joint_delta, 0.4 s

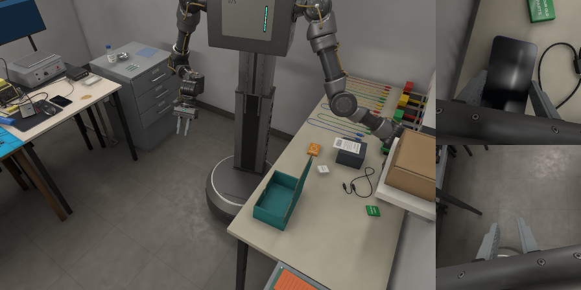R joints -9 25 -45 123 49 -69 1, 385 -219 134, 57 0 -82, 0 -100 0, 30. L joints 25 23 94 53 18 -79 -120, 307 710 28, 40 -7 -91, -18 -98 0, 69. Torso joints 930. Base. Camera 1287 326 997, -68 -28 -68, -36 93 -2

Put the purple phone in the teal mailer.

R499501502500494500505500 L481419427732543336524490 B500500500
